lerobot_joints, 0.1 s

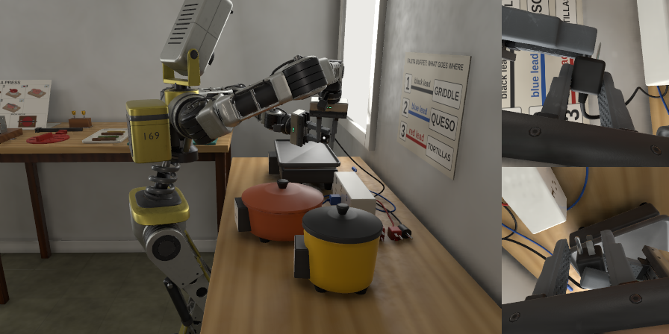R joints 124 43 -112 99 -62 77 -10, 454 -156 219, 7 19 -98, -87 49 4, 33. L joints 89 25 -100 112 -5 -28 -6, 470 -125 215, 52 -84 -15, 9 22 -97, 27. Torso joints 411. Base. Camera -186 -1262 504, 32 90 -29, 94 -34 -1
{"right_j1.pos": 123.7, "right_j2.pos": 42.7, "right_j3.pos": -112.5, "right_j4.pos": 99.5, "right_j5.pos": -61.8, "right_j6.pos": 76.7, "right_j7.pos": -9.8, "right_grip.pos": 30, "left_j1.pos": 88.9, "left_j2.pos": 25.5, "left_j3.pos": -100.2, "left_j4.pos": 111.8, "left_j5.pos": -4.9, "left_j6.pos": -27.9, "left_j7.pos": -6.5, "left_grip.pos": 25, "t1.pos": 410.5, "forward.pos": 0.0, "left.pos": 0.0, "turn_left.pos": 0.0}

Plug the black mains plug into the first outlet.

{"right_j1.pos": 126.4, "right_j2.pos": 44.0, "right_j3.pos": -111.0, "right_j4.pos": 97.3, "right_j5.pos": -59.8, "right_j6.pos": 82.2, "right_j7.pos": -12.0, "right_grip.pos": 30, "left_j1.pos": 89.9, "left_j2.pos": 24.8, "left_j3.pos": -100.5, "left_j4.pos": 112.7, "left_j5.pos": -0.5, "left_j6.pos": -30.2, "left_j7.pos": -5.0, "left_grip.pos": 0, "t1.pos": 410.5, "forward.pos": 0.0, "left.pos": 0.0, "turn_left.pos": 0.0}
